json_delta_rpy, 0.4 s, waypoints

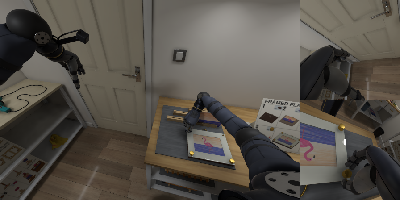R 468 -403 49, 0 0 -100, -53 85 0, 31, tips 15 24 124, 24 70 126, 7 70 126, -10 40 66, -21 39 59. L 609 142 441, 0 0 -100, -100 0 0, 96, tips 15 12 123, 21 -106 124, 4 -106 125, -13 -107 122, -28 -104 102. Base. Camera 130 -24 686, 72 -21 -66, -28 -96 0

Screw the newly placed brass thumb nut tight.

{"right": {"position": {"x": 0.8, "y": 1.2, "z": -1.3}, "rotation": {"roll": 0.0, "pitch": 0.1, "yaw": -0.1}, "thumb": {"thumb_x": 0.1, "thumb_y": 0.0, "thumb_z": 0.0}, "index": {"index_x": 0.0, "index_y": 0.7, "index_z": 0.0}, "middle": {"middle_x": 0.0, "middle_y": 0.7, "middle_z": 0.0}, "ring": {"ring_x": 0.0, "ring_y": -0.1, "ring_z": 0.0}, "little": {"little_x": 0.0, "little_y": 0.1, "little_z": 0.1}}, "left": {"position": {"x": 0.2, "y": 0.3, "z": -0.2}}, "base": {"forward": -0.1, "left": -0.1, "turn_left": 0.0}}
